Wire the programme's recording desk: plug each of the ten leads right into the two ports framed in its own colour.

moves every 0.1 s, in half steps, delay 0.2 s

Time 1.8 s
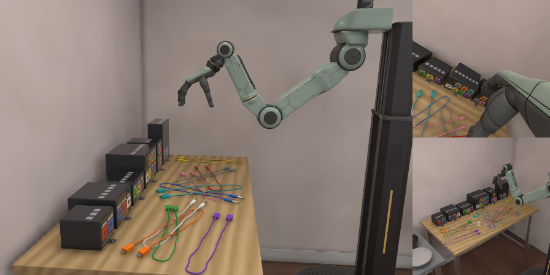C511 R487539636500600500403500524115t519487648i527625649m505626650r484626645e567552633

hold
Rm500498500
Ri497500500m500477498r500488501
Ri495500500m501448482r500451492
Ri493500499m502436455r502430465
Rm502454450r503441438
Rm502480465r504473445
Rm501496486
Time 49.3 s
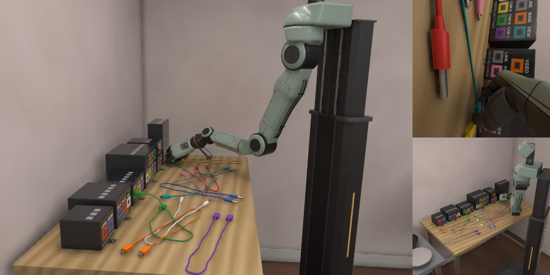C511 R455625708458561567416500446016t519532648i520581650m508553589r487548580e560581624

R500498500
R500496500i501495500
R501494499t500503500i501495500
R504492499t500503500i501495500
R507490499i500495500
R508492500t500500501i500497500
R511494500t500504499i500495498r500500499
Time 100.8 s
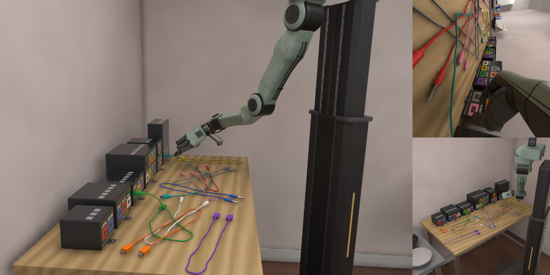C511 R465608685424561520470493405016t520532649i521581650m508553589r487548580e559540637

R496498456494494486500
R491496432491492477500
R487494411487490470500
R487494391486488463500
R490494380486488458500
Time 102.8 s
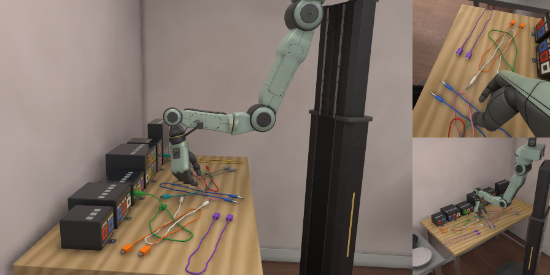C511 R491607582547572550476566428016t520531649i521581650m508553589r487548580e552548590

R542504426548524523500
R539504429548522528500
R539504429544520532500
R538502428537520540500
R537500429533518547500
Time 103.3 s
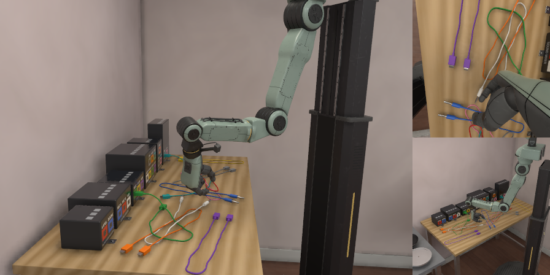C511 R503608562549553570450582473016t520531649i521581650m508553589r487548580e560549579

R537500432530516552500
R535500433524516558500
R532500433520516562500
R532500436514514559500
R532500442507510558500
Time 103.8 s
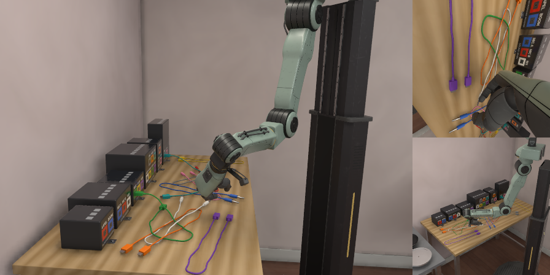C511 R513608543535553578414550505016t520531649i521581650m508553589r487548580e568549570

R527504450502504552500
R523514460499502541500
R517522475499502527500
R507528487499500513500
R500524494499500504500
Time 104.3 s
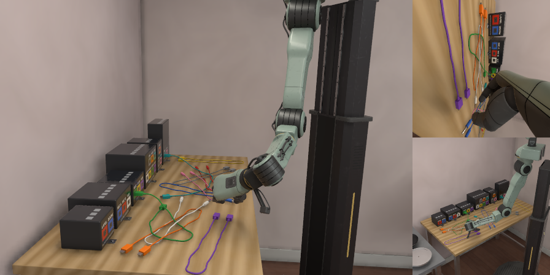C511 R519610530512561579401504512016t520531649i521581650m508553589r487548580e574548561

R500512500
hold
hold
hold
R499508504
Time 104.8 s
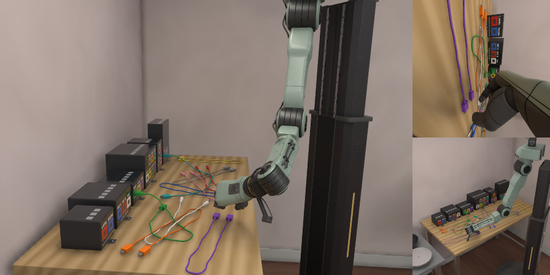C511 R520614529509561578401500512016t520531649i521581650m508553589r487548580e574547558

R499516507
R500522511
R499526513
R500528511
R500526508499502499500
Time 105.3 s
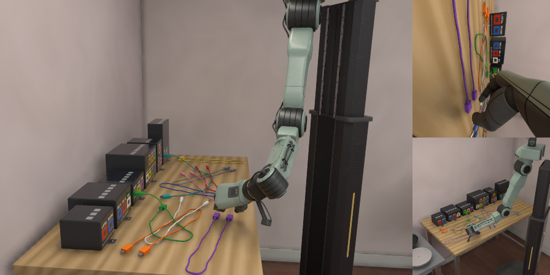C511 R519618531509561578401500512016t520531649i521581650m508553589r487548580e574547559

R500522506
R500520503
R499514501e497490492
R500510500
hold
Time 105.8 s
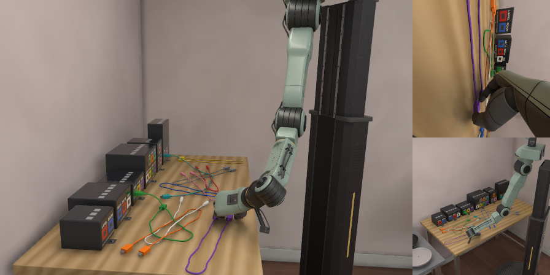C511 R520624532511562578401501513016t520531649i521581650m508553589r487548580e573547558

R500504500
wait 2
Rt500503500i500497500
R500502500t500505500i500496500
hold
Rt500504500i501494500
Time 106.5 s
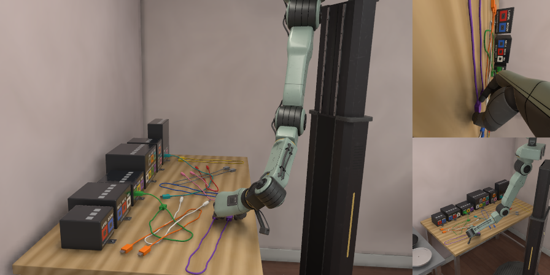C511 R519625532510562578401500513015t519533649i520580650m508553589r487548580e572545556

R501500501t500504500i501494500
R501498501i501493500
R501494501t500504500i501493499
R500490500t500500499i500497499
R500484500t501506498i501494498m500500499r500500499
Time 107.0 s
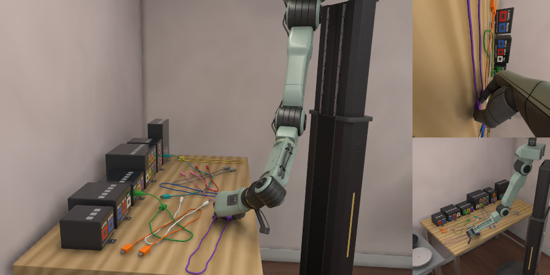C511 R519624532510562578401500513007t519538649i521575651m508553589r487548580e573546557

R500478500t501512497i501489497m500500496r500500496
R501474501t501515496i502487496
R500474503m500500496r500500496
R499476501t502514496i502486496m500500496r500500497
R499480499m500500496r500500497
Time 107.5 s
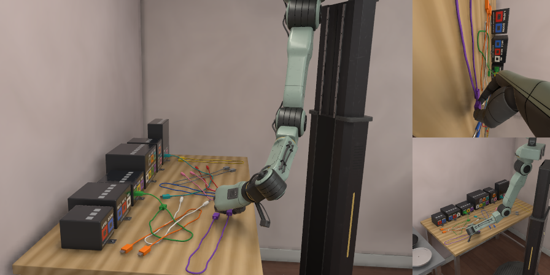C511 R519618532510562578401501513005t519539648i521573650m508553585r487548576e574547561

R500486500m500500496r500501497
R500490500m500500496r500501497
R500494500
Rm500500497r500501497
Rm500500497
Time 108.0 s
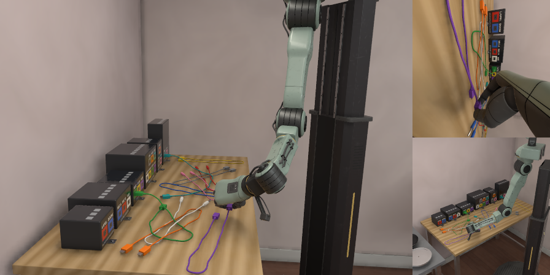C511 R519614532511562578401501513005t519539648i521573650m508553579r487549571e575548562

hold
R500498500t503517495i503484495m500501498r500502499
R499482504t504523492i504478492
R496468510497498497500t504524491i504477491
R487464527493494493500t503524491r500500499
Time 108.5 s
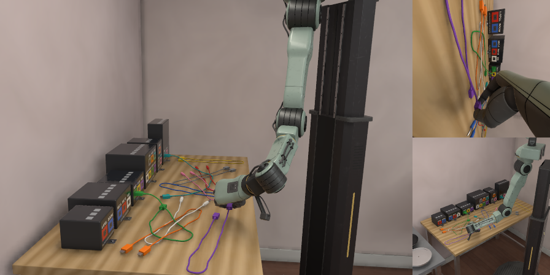C511 R519614532510562578401501513005t519539648i521573650m508554576r487551568e575548562

R479466544489492489500
R472470559486490483500
R468474569484486479500
R468476578484486479500
R469478588484484479500
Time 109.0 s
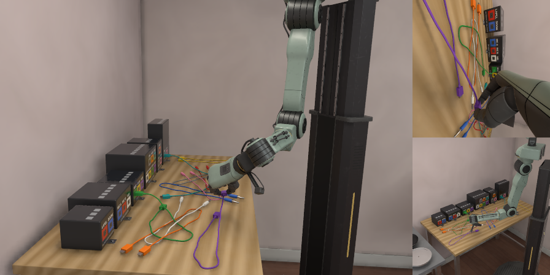C511 R514605543513568572401513505004t519540648i521573650m508554576r487552567e578552576

R475480596486482480500
R482484598487480484500
R485486595490480487500
R489488591493482487500
R490490586494482489500
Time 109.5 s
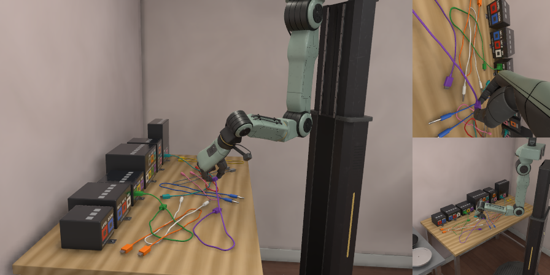C511 R507600568515576563406531485004t519540648i521573650m508554576r487552567e588554594

R492492585496482490500
R493492583497482492500
R495494582497482492500
R492496582499480493500t504524492i504476491
R487498581500478494500
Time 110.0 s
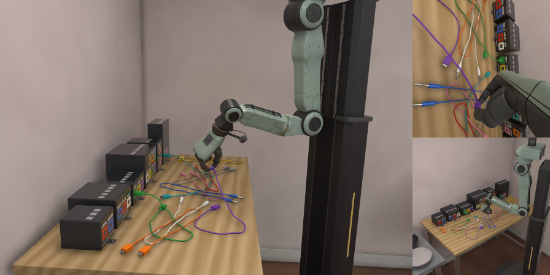C511 R504597592513578561414540468004t519540648i521573650m508554576r487552567e599553598

R483498579499476496500
R479500578500472500500
R476502578500470503500
R473506572500466506500
R468510567500462511500
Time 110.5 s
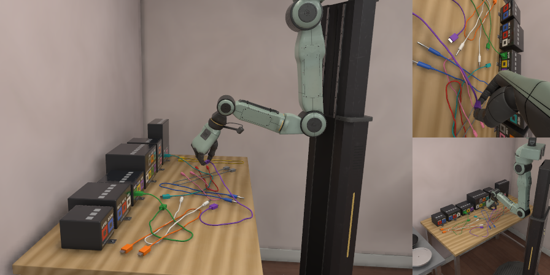C511 R498597616499579561427541445005t519540648i521573650m508554576r487552567e601553592

R465514561497462514500
R462514555497462517500
R459516550496462521500
R456520544493460521500
R452520540490460524500
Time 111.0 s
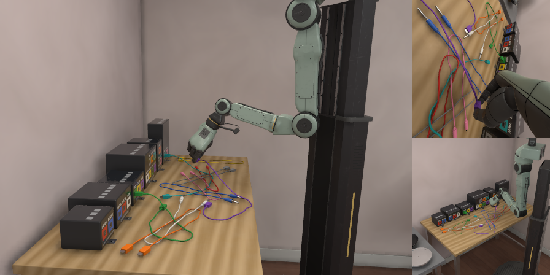C511 R486601632467579552446529421005t519540648i521573650m508554576r487552567e594553590

R451522538487460524500
R451522535487464521500
R452522534487466521500
R456520530487470518500
R459516527487476516500
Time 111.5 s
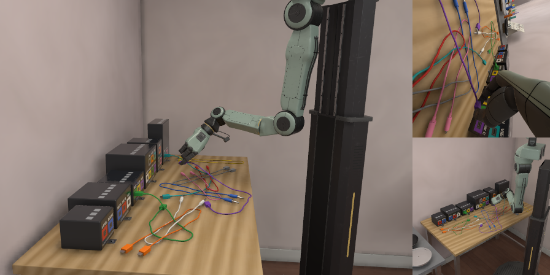C511 R473606641438573528471512405005t519540648i521573650m508554576r487552567e581553599

R460516523487478513500
R460516520490480510500
R462516518492484509500
R462518516492486506500
R462516513494490503500
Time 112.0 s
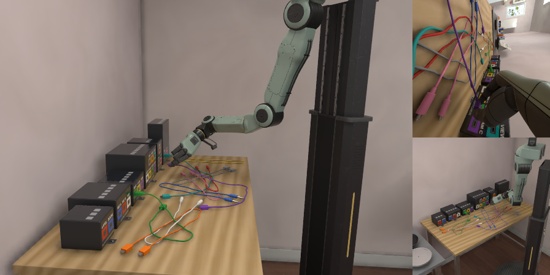C511 R461611647425566505492498400005t519540648i521573650m508554576r487552567e564548616

R460516509
R467514504500498500500
R476508501
R487504499t505524491i504477491
hold
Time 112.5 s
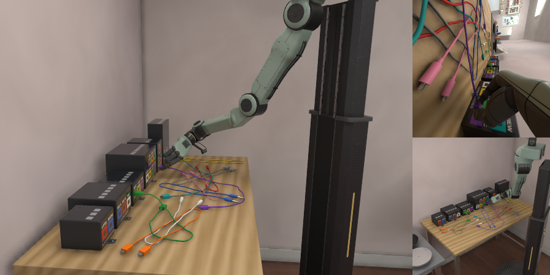C511 R450615649423563497499494400005t519540648i521573650m508554576r487552567e549539629

hold
hold
hold
R499502504
R497502506t504528489i505473489
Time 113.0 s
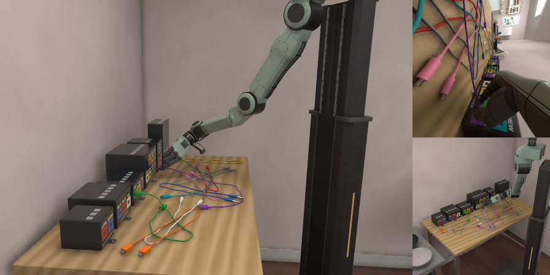C511 R449615649423564497499494400005t520540648i521573650m508554576r487552567e547538630

R496502504i505472489
R497500503t504529489
R496500501i504472488
R493500501
R493500501
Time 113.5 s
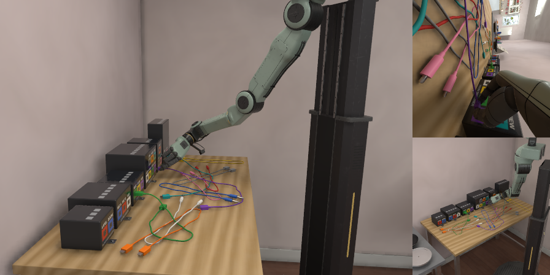C511 R449616650423564497499494400004t520540648i522573650m508554576r487552567e546537632

R494500500
R494498500
R494498500
R494500500
hold
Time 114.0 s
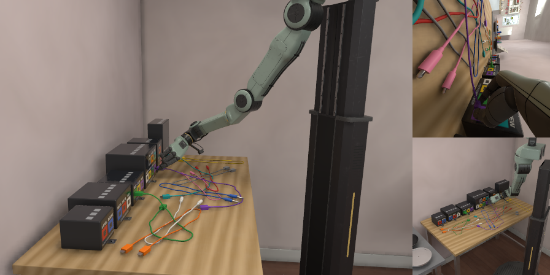C511 R447616650423564497499494400004t520540648i521573650m508554576r487552567e544535633

hold
R492500500504502499500t506533486i506468486
R489500500506504497500t506537483i507464482
R487500501506504500500t506538482i508463482
R486502503506504503500
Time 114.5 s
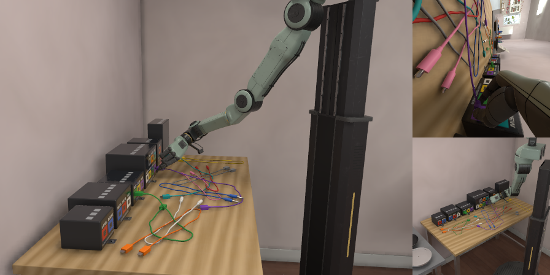C511 R447616650424564499498496400004t521541648i521573650m508554576r487552567e544535632

R483502503504504504500
R482502504504504504500
R480502506506502506500
R480502506506500506500
R479500504t502536484i508460481
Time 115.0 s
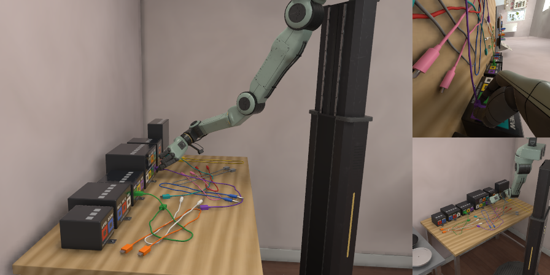C511 R446616650422563503496500400003t522542648i521574650m508554576r487552567e546538629

R477500503504500501500
R476500501
R475500503501500501500
R476502504
R477502506
